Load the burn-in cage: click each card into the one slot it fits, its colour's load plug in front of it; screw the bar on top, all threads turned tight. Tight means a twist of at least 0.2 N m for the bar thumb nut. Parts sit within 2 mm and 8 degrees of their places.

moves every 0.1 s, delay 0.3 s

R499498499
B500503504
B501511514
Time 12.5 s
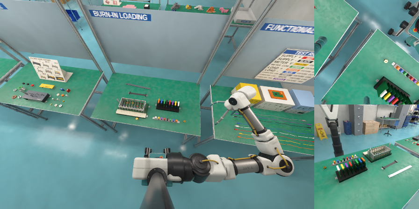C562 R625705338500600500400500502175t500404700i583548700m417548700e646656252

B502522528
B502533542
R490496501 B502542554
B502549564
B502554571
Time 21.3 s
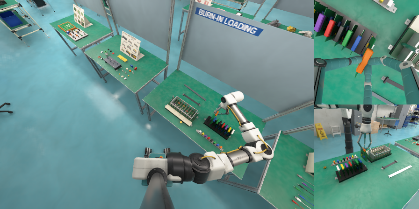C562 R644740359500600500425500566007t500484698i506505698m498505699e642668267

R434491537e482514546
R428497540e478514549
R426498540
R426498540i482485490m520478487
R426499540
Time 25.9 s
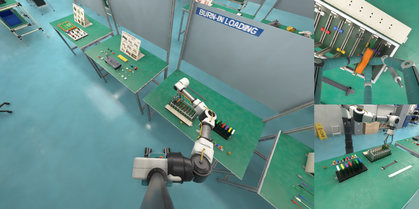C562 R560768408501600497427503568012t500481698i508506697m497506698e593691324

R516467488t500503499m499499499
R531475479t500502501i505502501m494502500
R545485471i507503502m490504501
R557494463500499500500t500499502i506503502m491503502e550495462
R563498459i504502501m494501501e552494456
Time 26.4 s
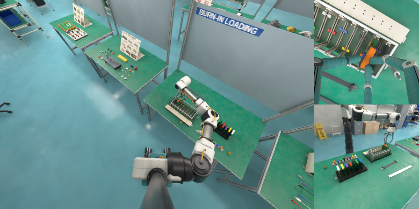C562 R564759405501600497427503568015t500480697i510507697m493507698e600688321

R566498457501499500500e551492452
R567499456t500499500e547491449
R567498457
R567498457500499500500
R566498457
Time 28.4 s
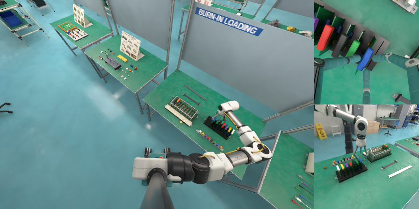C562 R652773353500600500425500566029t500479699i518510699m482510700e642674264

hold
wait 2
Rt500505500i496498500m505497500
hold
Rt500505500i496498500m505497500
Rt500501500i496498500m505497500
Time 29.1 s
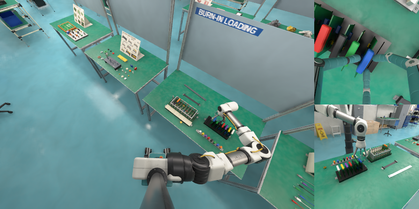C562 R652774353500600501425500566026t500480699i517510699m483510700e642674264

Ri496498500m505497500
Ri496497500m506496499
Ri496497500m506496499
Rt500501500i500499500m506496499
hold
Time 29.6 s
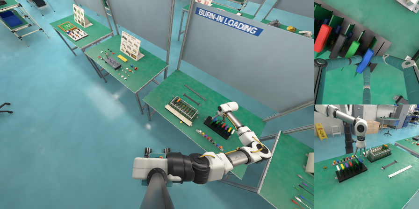C562 R652774353500600501425500566016t500482700i511507700m489507700e642674264

Rm506496499
Rt500503499i498499499m503497498
Rt500511496i488493495m512492494
Rt500519493i478487490m522486488
Rt500524491i475484488m527482485
R499492499i479485489m524482486
R498483499
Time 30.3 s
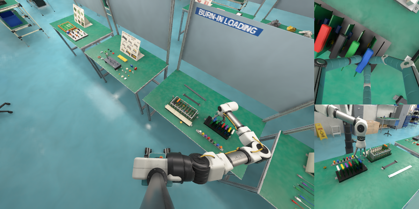C562 R652774353500600501425500566009t500483699i507505698m495505699e642674264

R499467499t500522492i480485489m523482487
R498452498m523481487
R498436498
R498425499
R497422500
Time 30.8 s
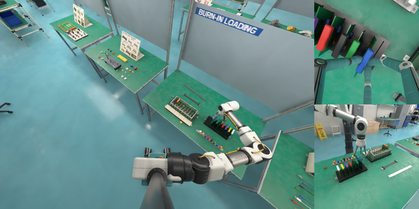C562 R652768353500600501425500566007t500484699i505505698m497505699e643671262

R493425502i480484490m522480487e501487503
R482437507e499492511
R467454515
R452472524
R439486532i481484489m521480487
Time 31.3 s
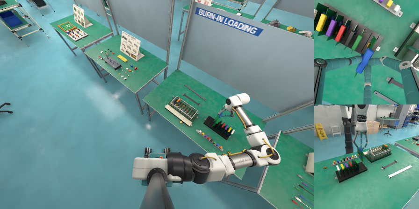C562 R650737354500600501425500566007t500484699i505504698m497505699e644664261

R431494536
R426498537
R425499537i481483489m520479487e479516551
R425498537e475514553
R425498537e471513554
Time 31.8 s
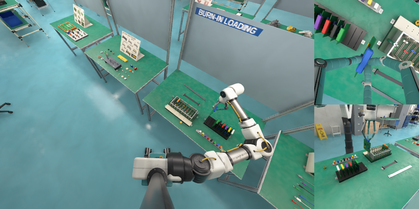C562 R628728366500600501425500566007t500483699i505504698m497504699e639670277

R426498537e467512554
R430501535e465511551
R436505532i482483489m519478487e466510544
R448515525
R464528517
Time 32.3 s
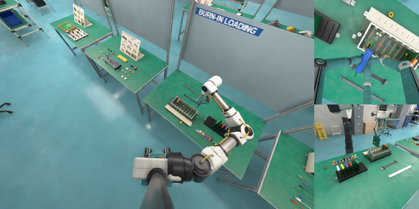C562 R596728382501600500425500566006t500483699i505504698m497504699e626675300

R480535509t500524491i483484490
R491533503
R497522500
R499511498
hold
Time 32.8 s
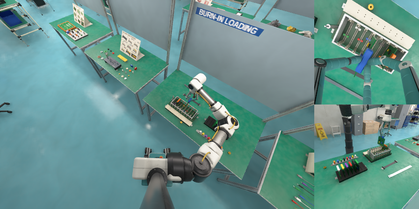C562 R579738390501600500425500566006t500483699i505504698m497504699e618681308

hold
Ri484484491m518478488
hold
R498503500499500499500
R498511501497501498500
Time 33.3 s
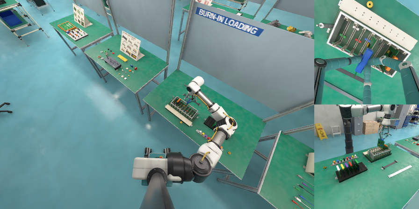C562 R579742390500600501425500566006t500483699i506504698m497504699e618683308

R497520502497501498500
R498526501498501498500
R498531500499501499500i485484491m517477488
R499537499
R499539499
R499536499
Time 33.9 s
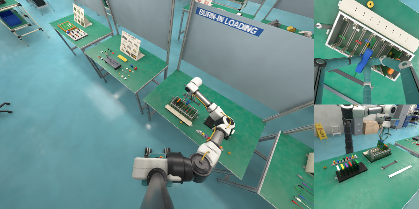C562 R579750391502600497425504567006t500482699i506503698m497503699e615686309

R499530499
R499527498i486485492m516477488
R499524498e498506498
R499521498
R499518497
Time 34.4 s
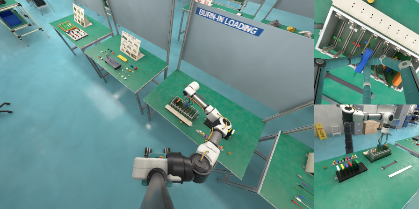C562 R579764392503600497426504567006t500482699i506503698m497503698e613692309

hold
Rt500525492i477488489m524486487
hold
R500512498
hold
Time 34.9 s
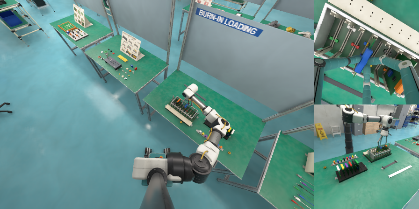C562 R579769393503600498426504567006t500482699i506502697m497502698e613693310

R499508499t500512497i489493495m512492495
R499501498t500499500i500499500m500500501
R499498498t500499500i501500500m499500500
R500497498t500499500i501500500m499500500
R500495497t500499500i501500500m499500499
Rt500498500i502501500m498501500
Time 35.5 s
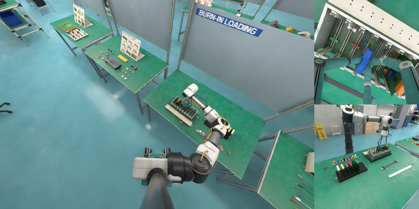C562 R579769392503600497426504567009t500481698i506505698m497505699e613693310

R499490498t500495500i509504500m490503500
R499482498t500496501i512505501m485505501
R502471497t500499501m485505501
R508462493t500502501i503501502m494502501
R521463486t500503500i500500501m501500500
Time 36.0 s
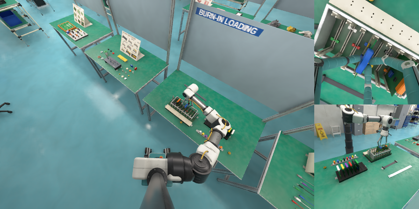C562 R579768391503600497426504567022t500477698i513508698m490508699e614692308

R537473477t500502500
R552484470500499501500
R562493463500499501500
R567497460
R569498458501500501500e535481449
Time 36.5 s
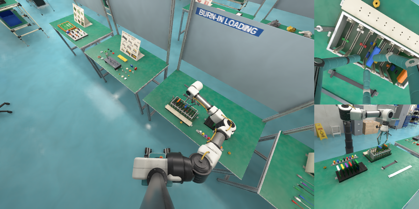C562 R588755386503600498426504567030t500479699i519511700m482511699e623686301

R570498458e532477447
R570498459
R570499459501499500500
R569498459
R569499459
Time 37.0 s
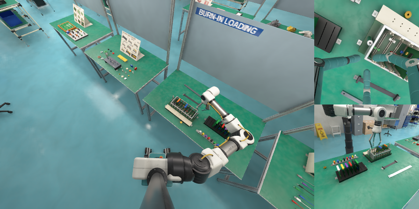C562 R617754370501600499425502566030t500479699i519511700m482511699e638677279

R567499460500500501500
R559507465
R546519472
R530533481
R515542489501499499500
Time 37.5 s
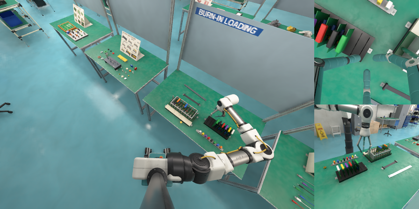C562 R647754354500600499425500566030t500479699i519511700m482511699e644668261

R505542495
R500535498
R499522499
R499510499
hold
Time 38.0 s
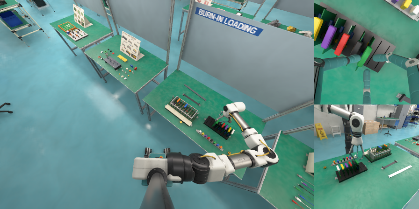C562 R658769348500600500424500565030t500479699i519511700m482511699e643670260

hold
hold
Rt500505500i495497500m504497500
hold
Rt500505500i495497500m504497500
Rt500505500i495497500m504498500
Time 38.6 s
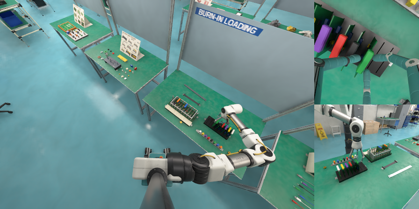C562 R658774348500600500424500565029t500479699i518511700m482511699e643671260

Rt500499500i495497500m504497500
Rt500499500i494496500m499500500
Ri494496499m499500500
Ri494496499
Ri494496499
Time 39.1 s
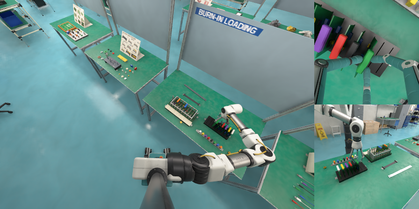C562 R658774348500600500424500565018t500482700i512507700m488507700e643671260

Ri494495499
Rt500503499i497497498m502499499
Rt500511496i488491493m512493495
Rt500519493i478486488m522487491
Rt500524491i473482485m524485488
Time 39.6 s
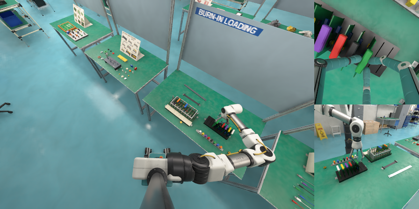C562 R658774348500600500424500565016t500482700i507506701m487508700e643671260

R499493499i476482487m519486491
R499484499m518486491
R499468499t500522492i477481487
R498453499i478481487
R498437498
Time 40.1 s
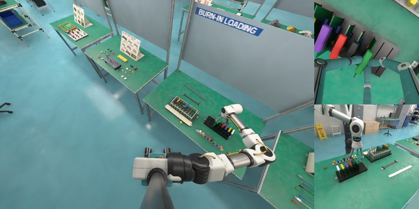C562 R658772348500600500424500565007t500484699i503505698m494505697e643671260

R498426499
R497422499i480480488m518486491
R493425501
R484437506
R469453512499500501500i480479487
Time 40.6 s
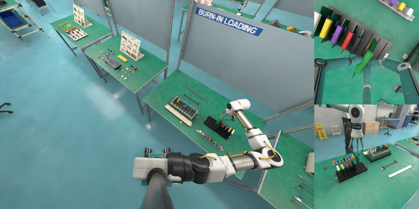C562 R658747348500600501424500565007t500484699i502505698m494505697e645663256

R452471520e497506524
R439485527e494512532
R430493531i481478488m517485491e492515537
R425498532
R424499532
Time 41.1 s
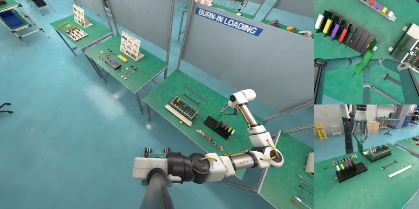C562 R644728354500600500424500565007t500484699i502505698m494505697e644664262

R425499532i482477487
R429500531
R435505528
R448515522
R464528514
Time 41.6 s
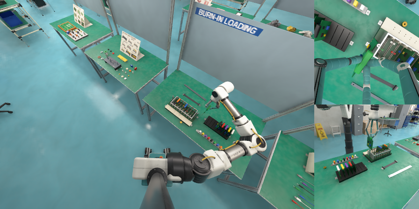C562 R612728368500600500424500565007t500483699i502504699m493504697e637672281

R480535507i483477487m516486491e493512509
R491533502
R497522500
hold
R499503498t500524491i484476488m515486492
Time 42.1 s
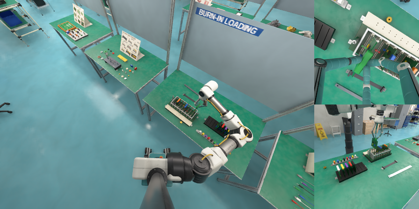C562 R598739374500600499424501565007t500483699i502504698m493504697e632678290

hold
hold
hold
R497506499500497498500
R495514499499494496500
R495524498499494496500i485475488m514487493
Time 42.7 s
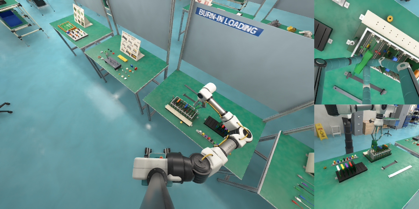C562 R598742374500600500424500565007t500483699i502504698m493504697e632679289

R496529499
R498535499
R499539499
R499537499
R499533499
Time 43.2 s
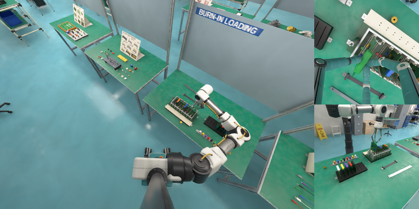C562 R597751374503600499421503561007t500483699i502504699m493503697e631683290

R499528498
R499526498
R499523499
R499520499
R499516498i486476489m513487493
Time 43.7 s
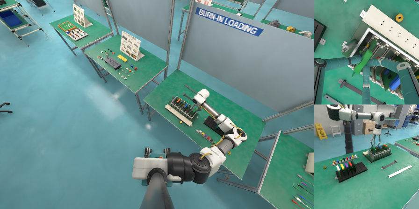C562 R597765375504600499421503561007t500483699i502504698m493503697e630688290

Rt500524492i477485487m521489490
hold
R500512498
hold
R499510499t500517495i483487491m515491493
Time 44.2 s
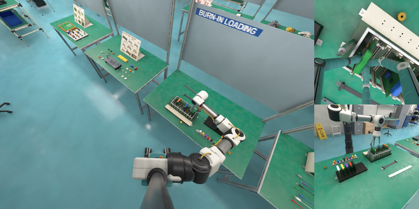C562 R598769376504600500421504561006t500483698i502504698m494503696e630689292

R499504499t500506498i494495497m505497498
R499499499t500499500i501500500m499500500
R499497499t500499500i501500500m499500500
R500497498t500498500i501500500m499500500
R500496497t500498500i502500500m499501500
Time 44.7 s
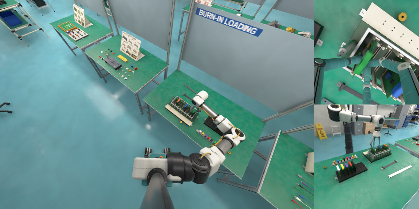C562 R598769375504600499421504561009t500482698i502505698m493505697e630689291

R500494497t500497500i503501500m497501500
R499486498t500498500i504501500m497501500
R500476498500501500500t500501500
R504466496500507500500t500503500
R510463493501516500500t500504500i501499500m499500500
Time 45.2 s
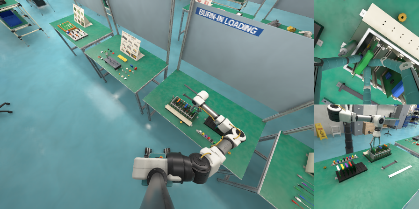C562 R597767374504600499421503561017t500478698i506508698m490507697e629689289

R521468488501530500500t500501500i507502500m496502501e513482485
R530478483501541500500t500499501i509503501m494503502
R536488480501549500500t500498501i508503501
R538495479502552500500m497501501
R538498479502553500500m498501501
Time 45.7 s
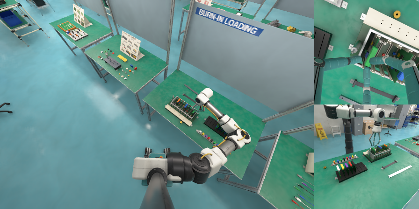C562 R604755371503600499442503582022t500481698i514509699m485509698e634683285

R538498479502553500500i501500500
R538498479501553501500
R538498480501553501500
R539499480501553500500t500499501
R539499480501553500500
